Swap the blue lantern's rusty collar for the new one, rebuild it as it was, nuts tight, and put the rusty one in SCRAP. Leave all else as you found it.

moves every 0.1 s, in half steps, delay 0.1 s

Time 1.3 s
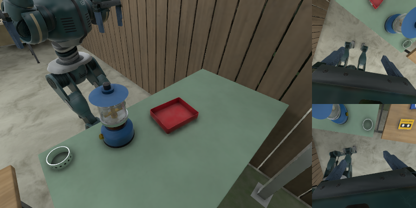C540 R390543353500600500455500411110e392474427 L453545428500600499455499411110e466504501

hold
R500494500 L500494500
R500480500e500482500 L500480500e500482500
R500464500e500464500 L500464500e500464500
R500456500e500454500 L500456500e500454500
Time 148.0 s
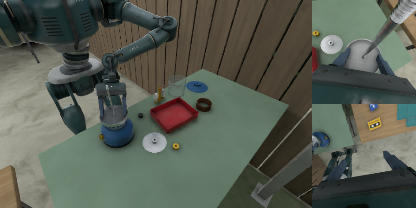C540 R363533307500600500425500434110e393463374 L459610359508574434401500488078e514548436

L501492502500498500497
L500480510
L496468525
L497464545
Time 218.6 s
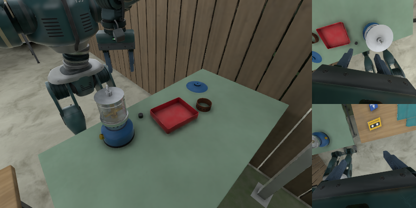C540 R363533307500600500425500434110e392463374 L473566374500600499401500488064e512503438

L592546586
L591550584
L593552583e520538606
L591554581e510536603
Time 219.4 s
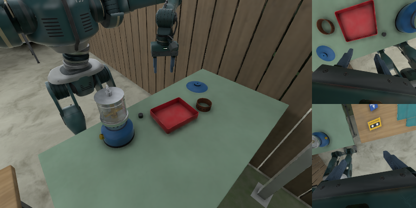C540 R363533307500600500425500434110e392463374 L512588410500600499401500488064e521519483

L587562579e482532566
L589562578
L587564579
L587564579
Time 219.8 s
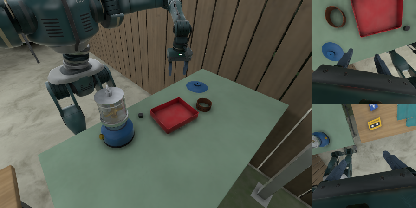C540 R363533307500600500425500434110e392463375 L531601427500600499401500488064e518526498

L587566579
L586566578
L586566578
L585566576
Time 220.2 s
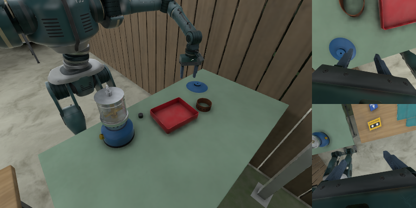C540 R363532307500600500425500434110e392463375 L550615444500600499401500488064e515531504

L581564571
L569554561
L549538541
L527520522
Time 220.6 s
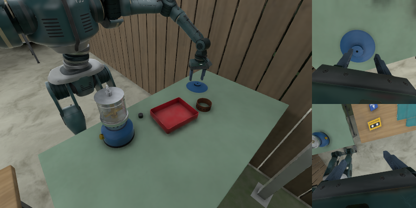C540 R363532307500600500425500434110e392463375 L566628459500600499401500488064e517534500

L512508509
hold
hold
hold
hold
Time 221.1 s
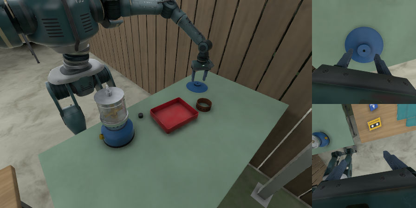C540 R363533307500600500425500434110e392463375 L570631462500600499401500488064e518536498

L499516498
L499532498498498501500
L500538500
L500530500500500500473
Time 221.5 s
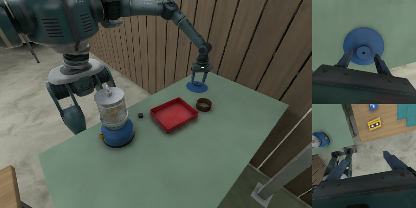C540 R363533307500600500425500434110e392463375 L570635462500600499401500487064e518537497

L499518498
hold
hold
hold
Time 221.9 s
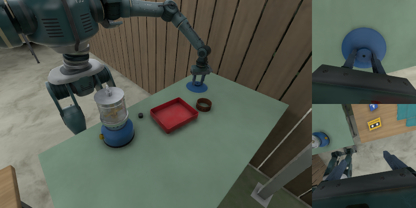C540 R363533307500600500425500434110e392463375 L570638462500600499401500487043e519539495

hold
L500498500500500500493
L500486500500500500504
L498466497
L484438485e492466529
L465414467e486464541
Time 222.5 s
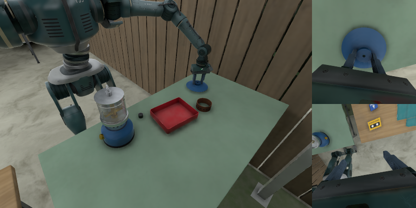C540 R363532307500600500425500434110e392463375 L570637462500600499401500487043e518538496

L443408448e483472543
L429414436
L421418429
L419424426
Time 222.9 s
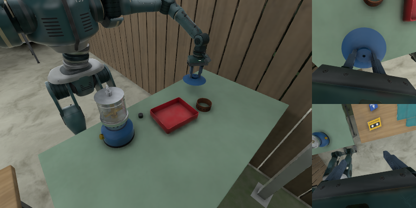C540 R363532307500600500425500434110e392463374 L559617452500600499401500487043e515532505

L416428425
L414430422
L413432421e514480469
L414436419e519474456
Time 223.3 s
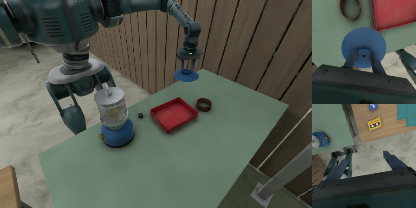C540 R363533307500600500425500434110e392463374 L544603438501600499401500487043e515529505

L411438419e520468447
L413442421e521472439
L413442421e520468427
L409444419e517462417
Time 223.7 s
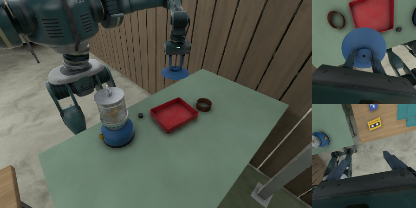C540 R363533307500600500425500434110e392463375 L523588419500600499401500487043e519524494

L409444419e511460409
L409444416e505458401
L410448417e497456397
L409450416
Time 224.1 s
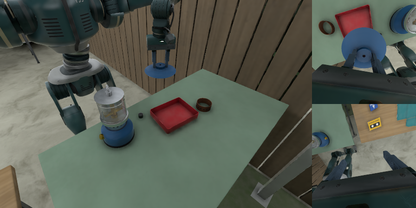C540 R363533307500600500425500434110e392463375 L504577402500600500401500488043e522515475

L408454414
L406458415
L405462414e460466390
L406468415e449468393
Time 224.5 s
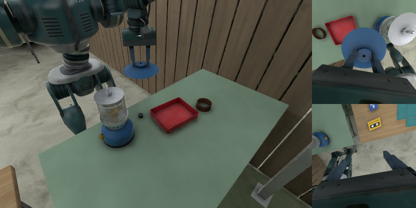C540 R363532307500600500425500434110e392463375 L487568387500600500401500488043e518507451

L405476414e442476396
L409490416e438486401
L432514436
L457534460
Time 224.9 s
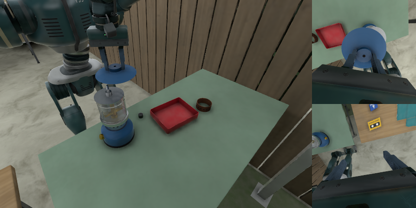C540 R363533307500600500425500434110e392463375 L464562366500600500401500488043e506502429

L482536483
L496524495
L500510500
L501504502
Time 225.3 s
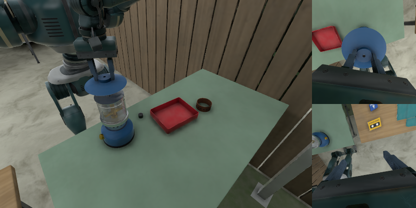C540 R363533307500600500425500434110e392463375 L458568361499600499401499488043e502505422

hold
hold
hold
L500502500
L502504499
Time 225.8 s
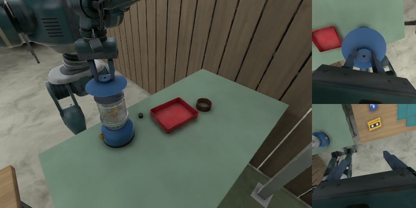C540 R363533307500600500425500434110e392463375 L458569361499600499401499488043e502505422

L502508499
L500508500
L498510501
L500510500
